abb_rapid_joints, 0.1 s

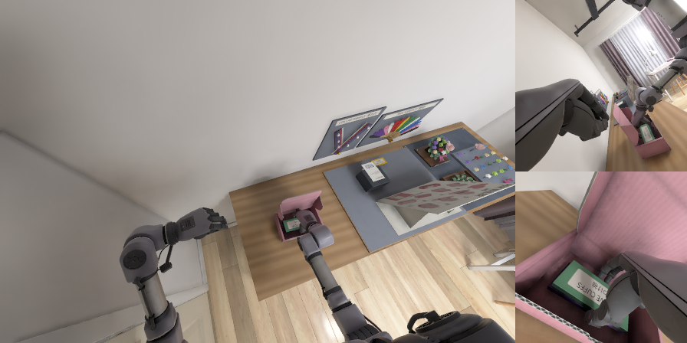R joints -20 2 94 -2 -38 7, 349 -287 812, 0 1 -100, 100 -7 0, 63, tips 16 8 125, 24 86 126, 5 85 125, -12 43 56, -28 40 50. L joints 1 5 126 81 -94 -50, 373 52 1133, 0 -62 -79, -7 79 -62, 0, tips 15 -43 122, 21 -53 126, 5 -49 125, -12 -41 60, -27 -39 55. Torso joints 787. Base. Camera 222 -21 1722, 46 -15 -87, -32 -95 0
T_ROB_R: MoveAbsJ [-19.6,1.5,94.1,-2.4,-37.8,6.8], vmax, fine, tool0;
T_ROB_R: g_MoveTo 62.7;
T_ROB_R: Set_thumb [15.7,7.9,124.6];
T_ROB_R: Set_index [24.0,85.7,125.6];
T_ROB_R: Set_middle [5.0,85.4,125.4];
T_ROB_R: Set_ring [-11.8,42.6,55.6];
T_ROB_R: Set_little [-27.8,40.3,50.3];
T_ROB_L: MoveAbsJ [1.4,5.3,126.0,80.8,-93.9,-49.9], vmax, fine, tool0;
T_ROB_L: g_MoveTo 0.0;
T_ROB_L: Set_thumb [15.3,-43.2,122.1];
T_ROB_L: Set_index [20.9,-52.9,125.9];
T_ROB_L: Set_middle [5.0,-49.1,124.6];
T_ROB_L: Set_ring [-11.6,-41.5,60.2];
T_ROB_L: Set_little [-27.4,-39.0,54.9];
Set_torso [786.6];
Set_base [0.0,0.0,0.0];

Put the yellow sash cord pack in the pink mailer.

T_ROB_R: MoveAbsJ [-19.8,1.5,94.6,-2.4,-38.1,6.8], vmax, fine, tool0;
T_ROB_R: g_MoveTo 64.7;
T_ROB_R: Set_thumb [15.8,7.2,124.6];
T_ROB_R: Set_index [23.7,86.1,125.6];
T_ROB_R: Set_middle [5.0,85.9,125.4];
T_ROB_R: Set_ring [-11.8,40.6,61.1];
T_ROB_R: Set_little [-27.3,38.3,54.9];
T_ROB_L: Set_thumb [14.4,-44.3,122.5];
T_ROB_L: Set_index [20.9,-50.2,125.4];
T_ROB_L: Set_middle [5.0,-48.3,124.1];
T_ROB_L: Set_ring [-11.4,-41.3,60.0];
T_ROB_L: Set_little [-27.3,-38.4,54.1];
Set_base [0.1,-0.3,0.0];
